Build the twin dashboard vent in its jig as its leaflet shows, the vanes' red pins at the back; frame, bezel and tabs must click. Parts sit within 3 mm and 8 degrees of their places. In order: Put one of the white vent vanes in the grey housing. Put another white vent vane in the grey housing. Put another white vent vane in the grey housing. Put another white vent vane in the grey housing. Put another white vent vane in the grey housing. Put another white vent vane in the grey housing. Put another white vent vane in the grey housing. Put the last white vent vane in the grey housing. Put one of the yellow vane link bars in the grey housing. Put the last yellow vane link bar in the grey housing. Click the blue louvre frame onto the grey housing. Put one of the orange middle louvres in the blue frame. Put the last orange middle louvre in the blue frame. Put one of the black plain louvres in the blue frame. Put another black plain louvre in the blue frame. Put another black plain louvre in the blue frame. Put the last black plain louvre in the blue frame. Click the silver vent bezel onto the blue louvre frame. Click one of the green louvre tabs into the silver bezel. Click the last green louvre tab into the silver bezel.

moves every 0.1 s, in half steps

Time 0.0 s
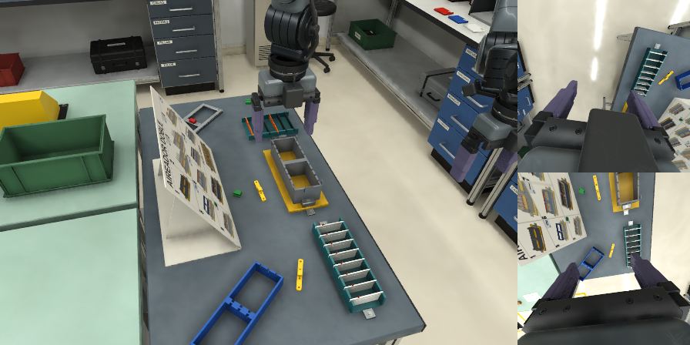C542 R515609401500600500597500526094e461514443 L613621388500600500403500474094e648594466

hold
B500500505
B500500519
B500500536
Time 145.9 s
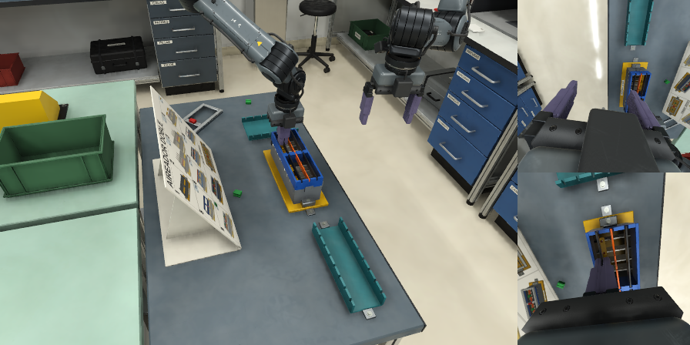C542 R521671475498600505597501526002e462568498 L577621433500600500400500495094e628594501

R502508496492500497500
R500508497492500497500
R500508500496500498500
R499506501
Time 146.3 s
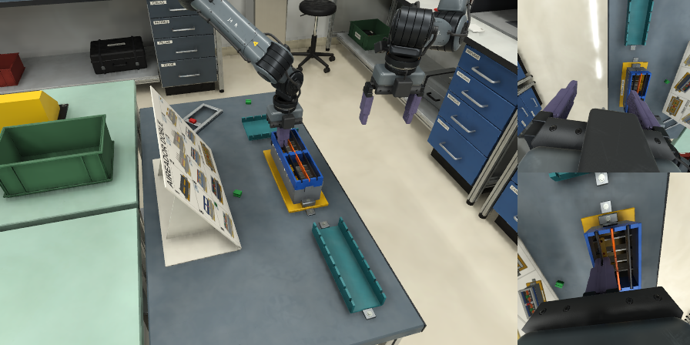C542 R521672475500600501597500526002e460568501 L577621433500600500400500495094e628594501

R501504501
R501502501500500500500
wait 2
R500502503500500500510
R500502503500500500506
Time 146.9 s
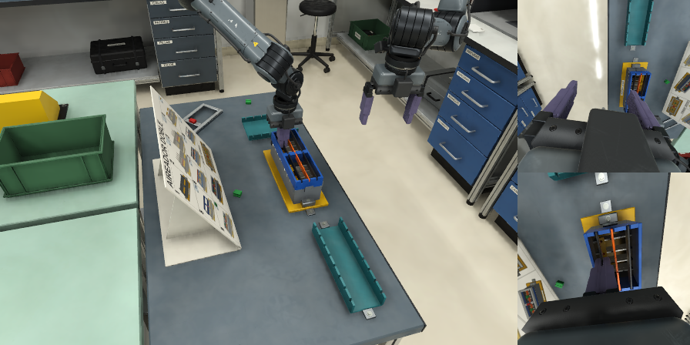C542 R521673475500600500597500526002e460568501 L577621433500600500400500495094e628594501

R500494503
R500478500
R494464502500500500537
R480458507500504500500
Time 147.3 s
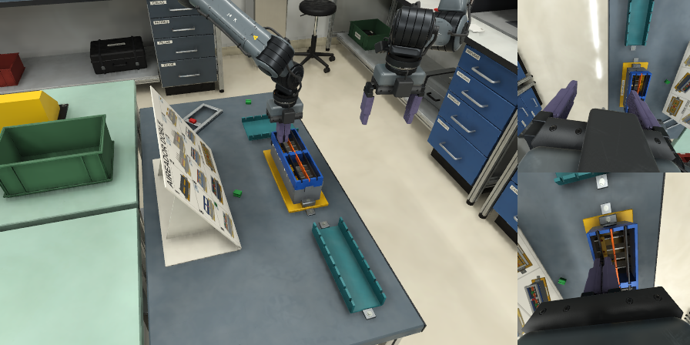C542 R520667476500600500597500526006e459566501 L577621433500600500400500495094e628594501

R468470521500508500500
R451494535500514500500
R433514548500520500500
R418522559500524500500e456448553
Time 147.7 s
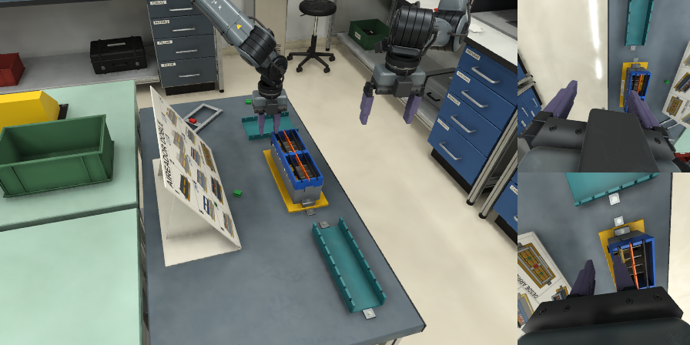C542 R508667484499600500599501513039e451559509 L577621433500600500400500495094e628594501

R414524563500526500500
R414524560500526500500
R414526563501524499500
R413524561499524499500
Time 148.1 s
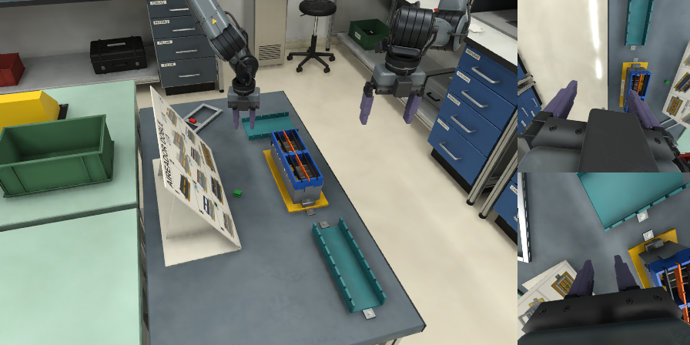C542 R491672497500600501600500496039e443547520 L577621433500600500400500495094e628594501

R411524562499524499500
R411526562500526500500
R413526561500526500500
R414524560500524500500
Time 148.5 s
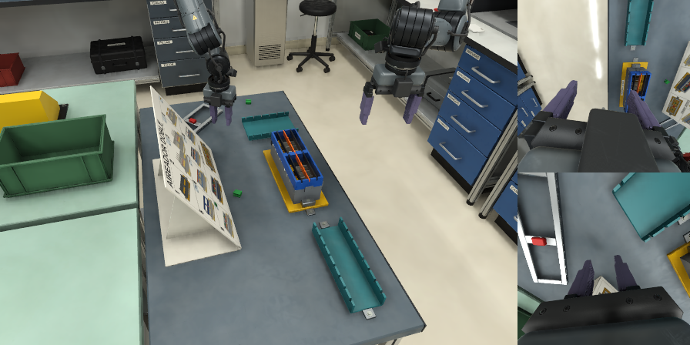C542 R469678512500600500597500475039e440540527 L577621433500600500400500495094e628594501

R413524561500524500500
R413524561500526500500
R418524559500524500500
R424522553500522500500
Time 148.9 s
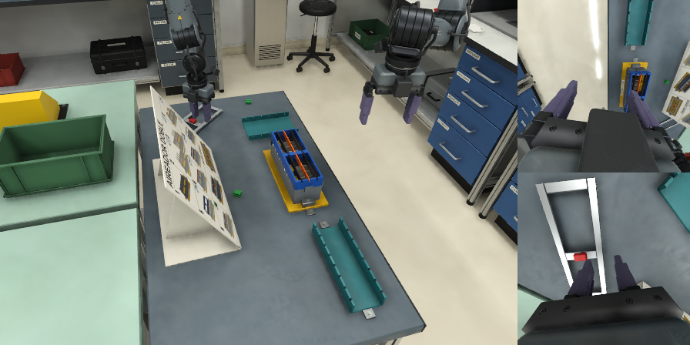C542 R451683525500600501590500457039e440538529 L577621433500600500400500495094e628594501

R441518542500518500500
R460512530499512501500
R478506517499506501500
hold
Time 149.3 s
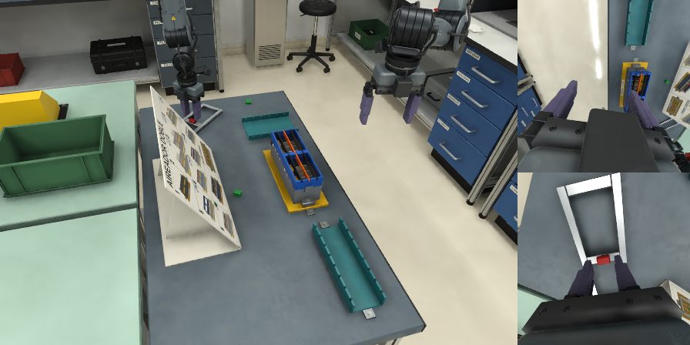C542 R443685531500600500587500450039e440540531 L577621433500600500400500495094e628594501

hold
R500500500
hold
R500506500
R500516500
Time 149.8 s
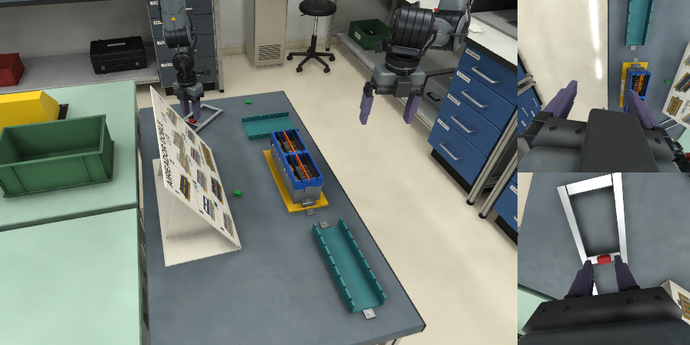C542 R443685531500600500587500450039e440540531 L577621433500600500400500495094e628594501

R500524500
R500524500
R500518500
R501510499
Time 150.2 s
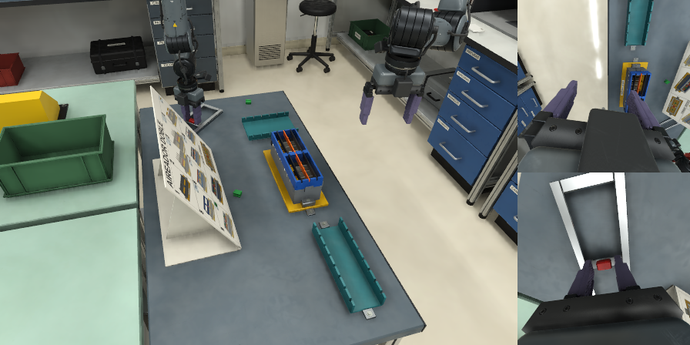C542 R443690531500600500587500450039e441545531 L577621433500600500400500495094e628594501

R499504499
R500502500
hold
R500500500501500499461
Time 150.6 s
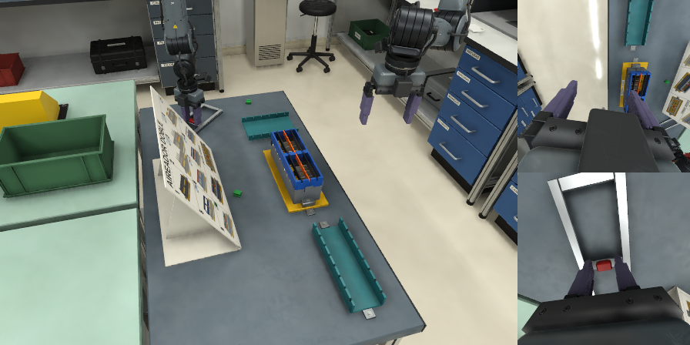C542 R443691531500600500587500450039e441546531 L577621433500600500400500495094e628594501

R500500500
hold
hold
hold
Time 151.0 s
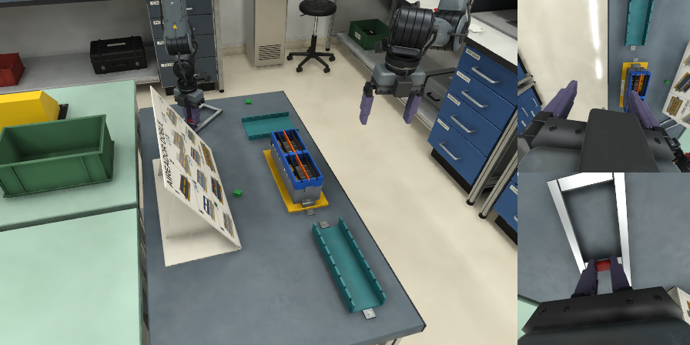C542 R443691531500600500587500450025e441546531 L577621433500600500400500495094e628594501

hold
R500498500
R500484500
R500466500
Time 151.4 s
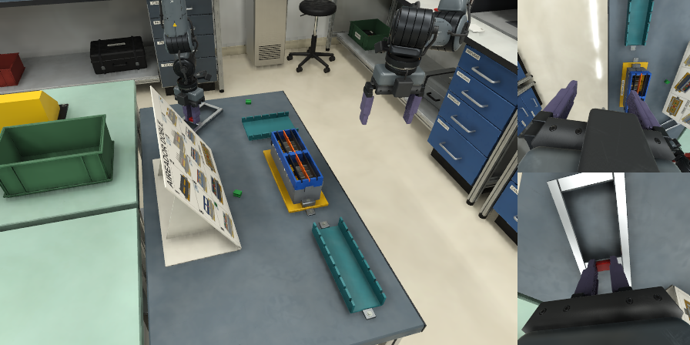C542 R443690531501600500587500450025e441544531 L577621433500600500400500495094e628594501

R497438500
R499416499
R499400499
R500394500500500500500
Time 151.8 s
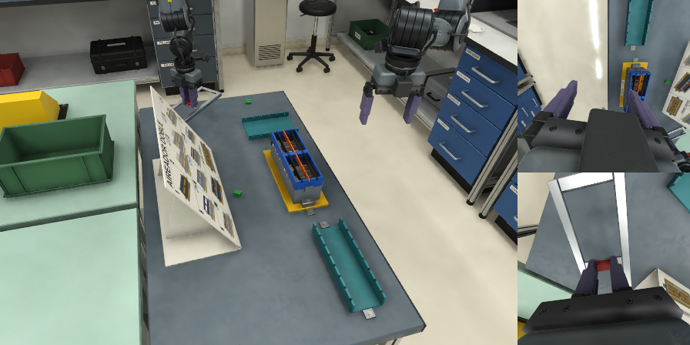C542 R443670531500600500587500450025e438527531 L577621433500600500400500495094e628594501

R503392500e502396511
R509398498
R525416489500498500500
R542438481500492500500
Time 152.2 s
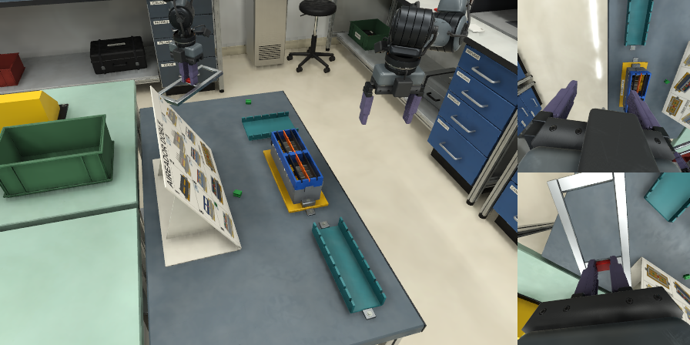C542 R446649529499600500587501451025e440505533 L577621433500600500400500495094e628595501

R566468469499488499500
R584492463501484499500
R596508455501482499500
R598514454500482500500
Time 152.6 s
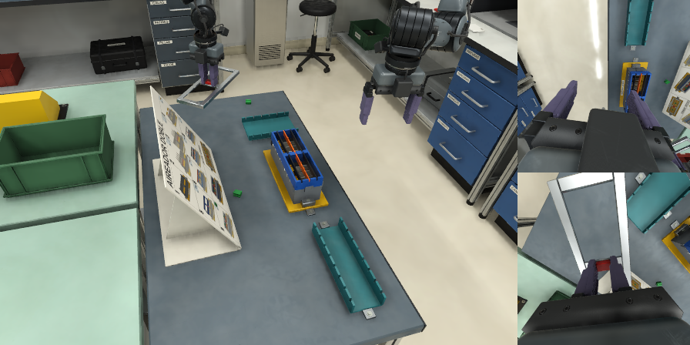C542 R465648521500600501593500463025e440506533 L577621433500600500400500495094e628595501

R599516455500482500500
R598516454500482500500
R595516451500482500500
R594516449500482500500
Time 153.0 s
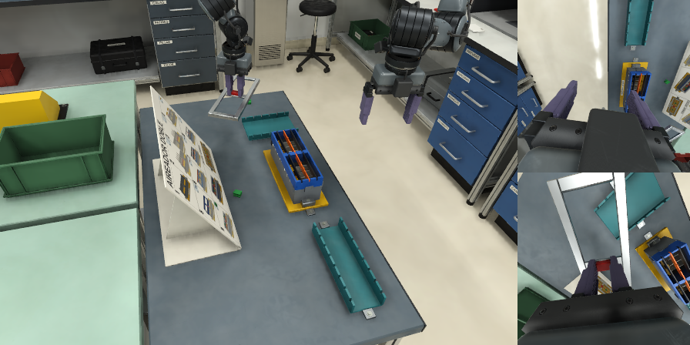C542 R487651510500600501597500476025e438522529 L577621433500600500400500495094e628595501

R591518443500482500500
R589518438500482500500
R584518432500480500500
R578520428500476500500
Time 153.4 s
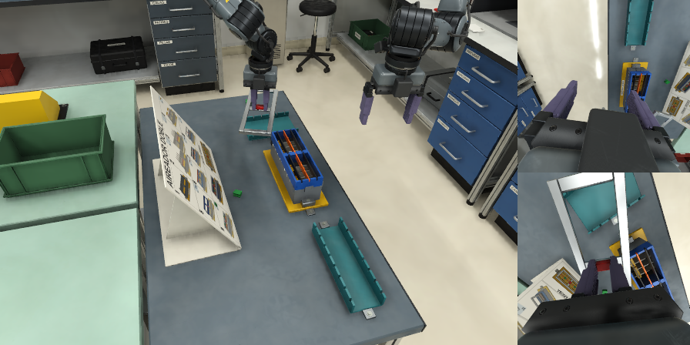C542 R506655496500600500600500491025e443546521 L577621433500600500400500495094e628595501

R573522422500474500500e552590435
R569522418500474500500
R563520415500474500500
R559522416500474500500
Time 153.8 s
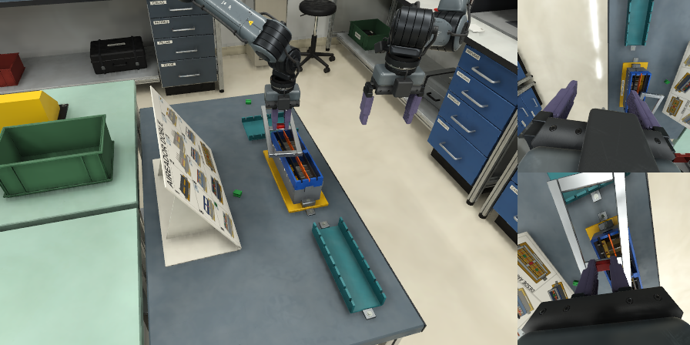C542 R521660477500600501599500511025e455564507 L577621433500600500400500495094e628594501

R553520418499476501500
R546518428499480501500
R532512448500486500500
R519508467500490500500
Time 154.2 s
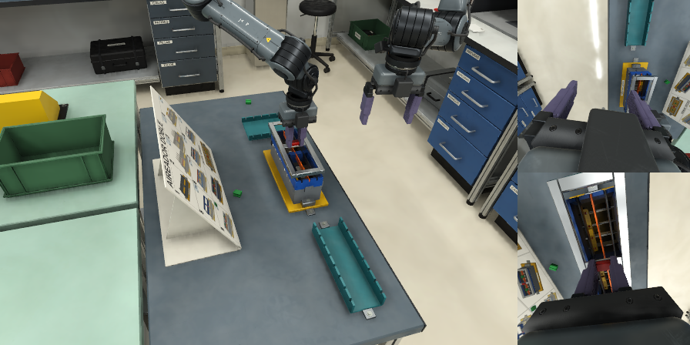C542 R529664464500600501597500524025e467572496 L577621433500600500400500495094e628594501

R508504485
R502500496
hold
hold
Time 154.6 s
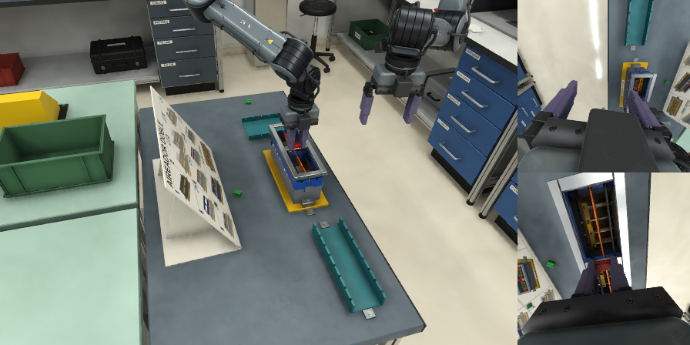C542 R530664462500600500597500526025e468573495 L577621433500600500400500495094e628594501

R501508501
R501516501
R501518501
R500514500
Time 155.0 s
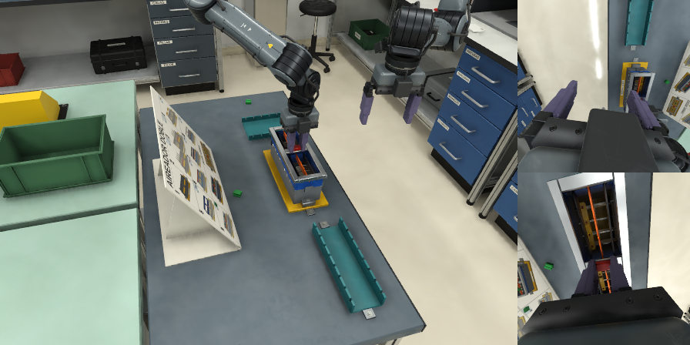C542 R530667462500600500597500526025e469574495 L577621433500600500400500495094e628594501

R500514500
R500516500
R500518500
R500526500
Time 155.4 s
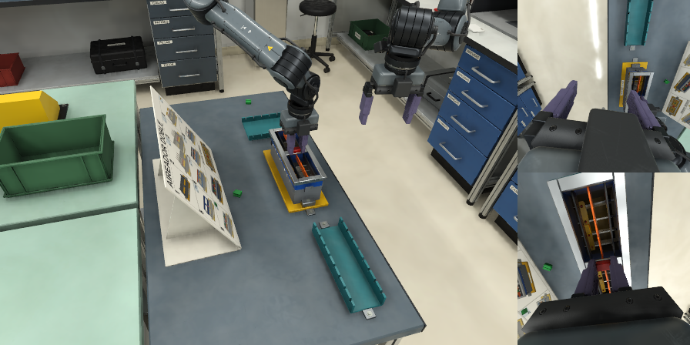C542 R530668462500600500597500526025e469574495 L577621433500600500400500495094e628594501

R499528501
R499526501
R499518501
R499510501
R500502500
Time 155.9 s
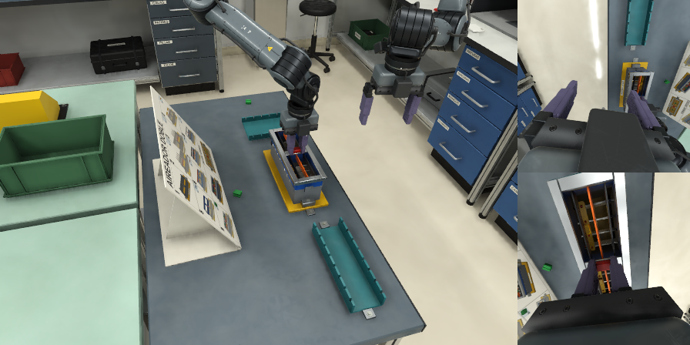C542 R530669462500600500597500526025e469574495 L577622433500600500400500495094e628595501

R500496500
R500494500
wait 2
R500494500500500500510
R500494500500500500509
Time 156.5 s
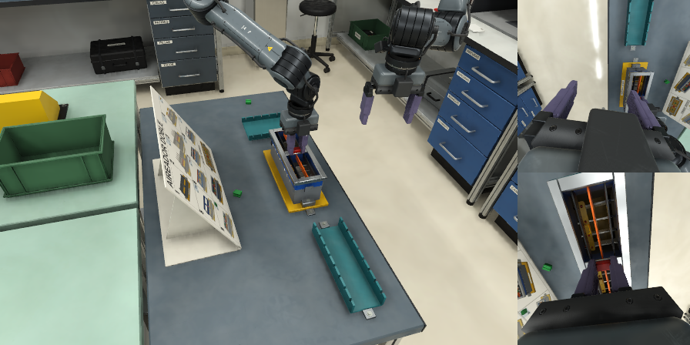C542 R530669462500600500597500526025e469574495 L577621433500600500400500495094e628594501

hold
hold
R497498500
R500486500499502501500
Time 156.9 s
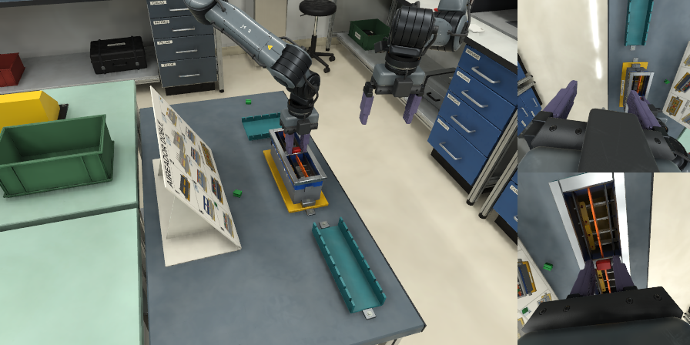C542 R530668462500600500597500526034e469574495 L577621433500600500400500495094e628594501

R499470499497504500500
R492454494490512501500
R481448487482520500500e467470511
R466468482477522501500
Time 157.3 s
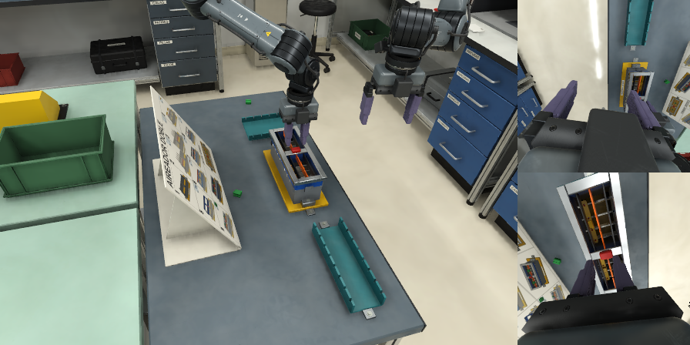C542 R529658461499600492599502517034e464570496 L577621433500600500400500495094e628594501

R450494477477524501500
R435524472479526500500
R423546467476524500500
R416556462474524501500
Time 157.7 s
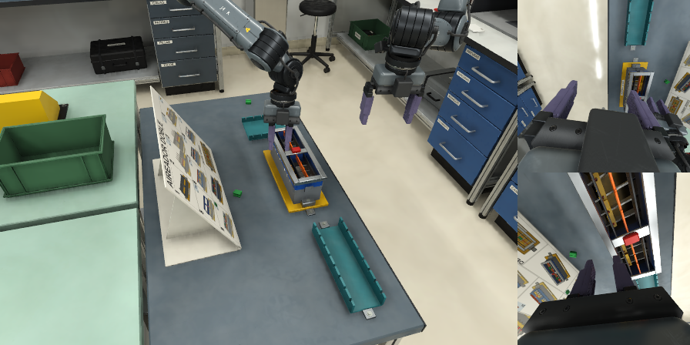C542 R515662454495597476600504498034e456565506 L577621433500600500400500495094e628595501

R413558462474526501500
R413558462474526501500
R414558464474524501500e495502518
R428560470476522500500e506516510
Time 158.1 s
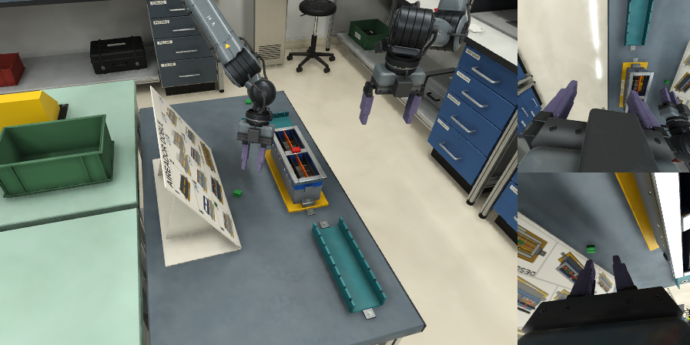C542 R496675446488591460597503477034e453564512 L577621433500600500400500495094e628595501

R448558477479520500500e517530507
R474550488484514500500e521532503
R490536495490510501500
R499520499493504501500
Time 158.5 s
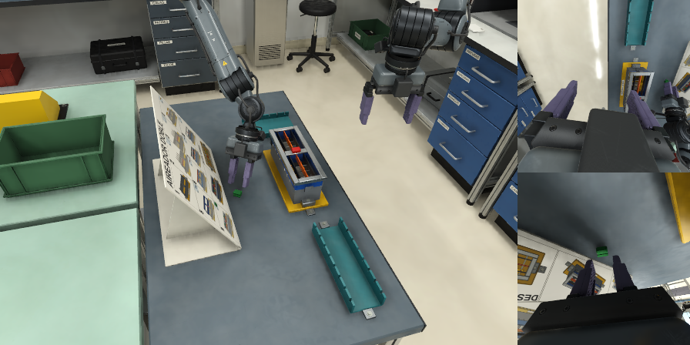C542 R488685443482586451594500466034e457570513 L577621433500600500400500495094e628594501

hold
R501500501500500500500
hold
hold
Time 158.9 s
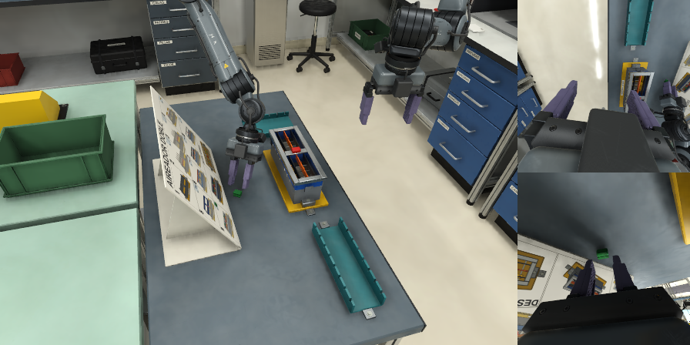C542 R488686443482585450594500465034e457571513 L577621433500600500400500495094e628594501

R501488501
R500472506
R500464521507498499500
R500466543513498497500
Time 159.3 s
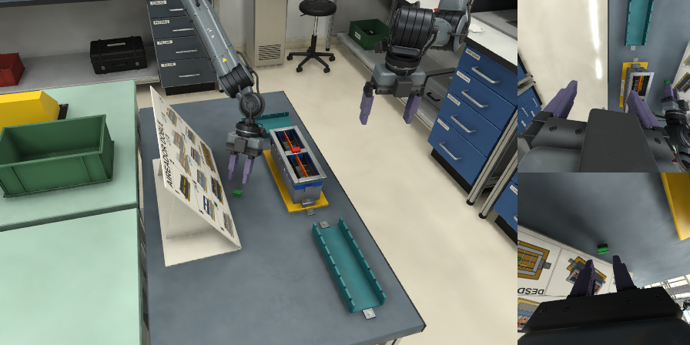C542 R489681445482586452594500466034e454567514 L577621433500600500400500495094e628594501

R501482568520496496500
R503500591529494496500
R505508602533492495500
R505510608534492494500e485476508
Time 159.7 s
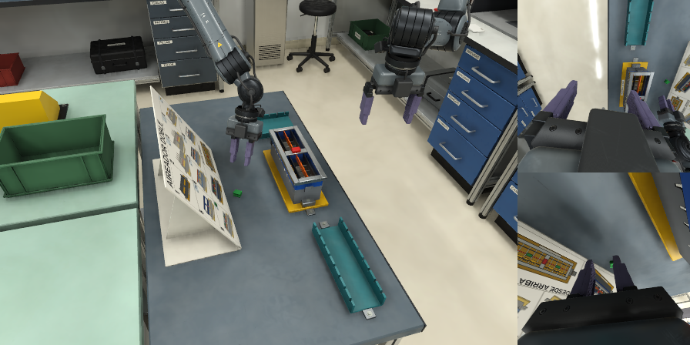C542 R489679464487594469596503471034e449561518 L577621433500600500400500495094e628594501

R503510612534494494500
R503510612534494494500
R504510614536492492500
R504510611536492492500
